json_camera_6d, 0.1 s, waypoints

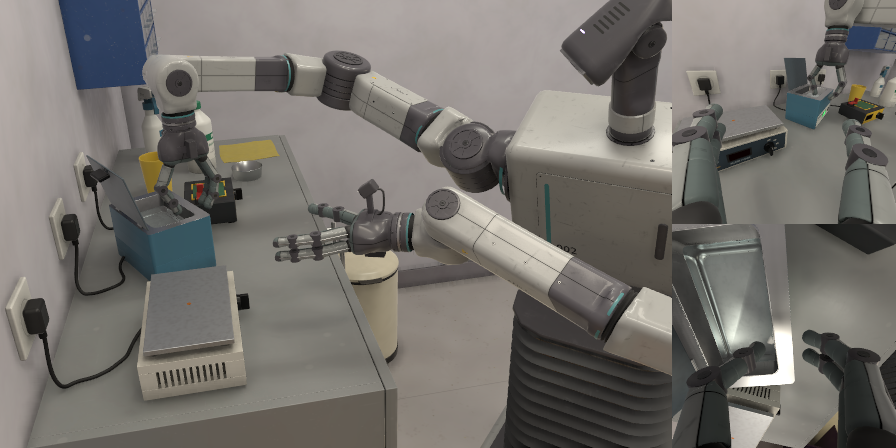R -275 -40 1236, 4 91 42, 80 -28 53, 40, tips 0 -29 145, 12 28 146, -12 28 147. L -54 6 1023, -95 -4 31, 30 -42 86, 126, tips 0 75 146, 12 -74 147, -12 -74 147. Camera 609, -4 -90 -43
{"right": {"position": [-0.275, -0.040, 1.236], "rotation": [-0.603, -0.314, 0.733, 0.797, -0.285, 0.533], "gripper": 0.040, "thumb": [0.000, -0.029, 0.145], "index": [0.012, 0.028, 0.146], "middle": [-0.012, 0.028, 0.147]}, "left": {"position": [-0.054, 0.006, 1.023], "rotation": [-0.100, -0.907, -0.410, 0.296, -0.420, 0.858], "gripper": 0.126, "thumb": [0.000, 0.075, 0.146], "index": [0.012, -0.074, 0.147], "middle": [-0.012, -0.074, 0.147]}}

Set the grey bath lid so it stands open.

{"right": {"position": [-0.273, -0.068, 1.225], "rotation": [-0.601, -0.317, 0.734, 0.799, -0.281, 0.532], "gripper": 0.041, "thumb": [0.000, -0.030, 0.145], "index": [0.012, 0.028, 0.146], "middle": [-0.012, 0.029, 0.146]}, "left": {"position": [-0.054, 0.006, 1.023], "rotation": [-0.099, -0.907, -0.409, 0.296, -0.420, 0.858], "gripper": 0.126, "thumb": [0.000, 0.075, 0.146], "index": [0.012, -0.074, 0.147], "middle": [-0.012, -0.074, 0.147]}}
